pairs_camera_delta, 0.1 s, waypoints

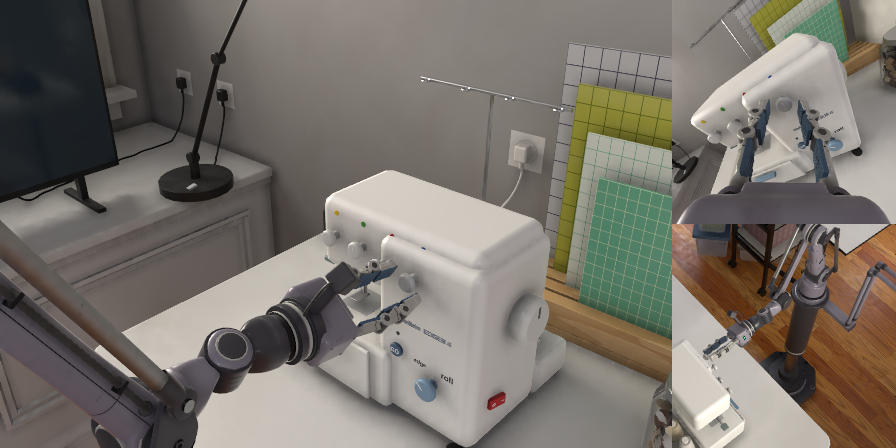R 67 77 796, 73 -23 64, 54 76 -35, 38. Camera 1487, -3 -89 -46

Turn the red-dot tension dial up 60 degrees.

position x=-17 y=+0 z=-3 rotation rx=-0.8 ry=+0.1 rz=-0.6
